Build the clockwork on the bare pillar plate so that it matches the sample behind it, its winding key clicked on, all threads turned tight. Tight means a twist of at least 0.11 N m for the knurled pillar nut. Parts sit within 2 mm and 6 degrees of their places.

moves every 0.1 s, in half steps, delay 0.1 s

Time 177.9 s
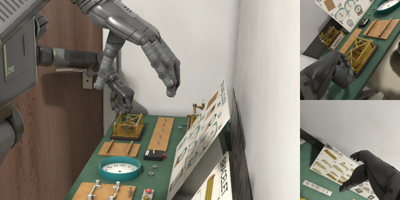C517 R495547428500600500599500487096t515488623i521606624m504606625r487607622l472604602e419547399 L474642678501600500414500552003t519466606i518441609m507455563r490458556l478458551e388579658

Lt500502501i500497500
Lt500503501i500497500
Lt500503501
Lt500502499
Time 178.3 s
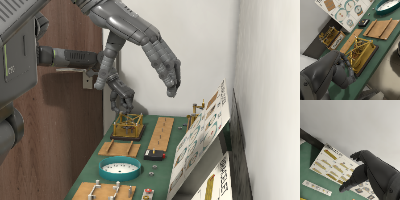C517 R496547428500600500599500487096t515488623i521606624m504606625r487607622l472604602e419547399 L474642677501600500415500552007t519469607i518438609m507456563r490459557l478459552e388580658

L500500498500490502500t499499499i499499499m500501504r500501502l501501502
L500500498500470502500i500499499m500501506r500501506l501502503
L500498500500448500500m500500506l500501502
L500498500500430500500m500500506l501502503e454514474
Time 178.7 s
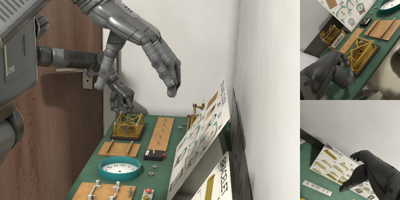C517 R496547428500600500599500487096t515488623i521606624m504606625r487607622l472604602e419547399 L474642677499600500409500541008t518469606i518437608m507457567r490460560l479460554e384580657

L498498500500418500500m500500506r500500502l501501503e453536460
L500498498500408500500i500501500r500500502l501501503e462562443
L500498498500400500500r500500502e477576434
L500498498502398500500r500500502l500500502
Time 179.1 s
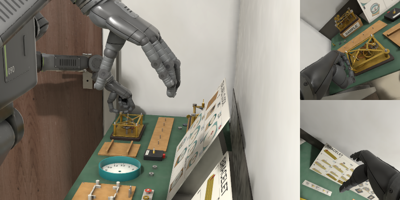C517 R495547428500600500599500487096t515488623i521606624m504606625r487607622l472604602e419547399 L473642677500600499401500486007t518469606i518437608m507457574r490460564l479462557e377590647

L500500500502396500500
L502498500502396500500
L502498500500402500500l500499501
L500498500500410502500
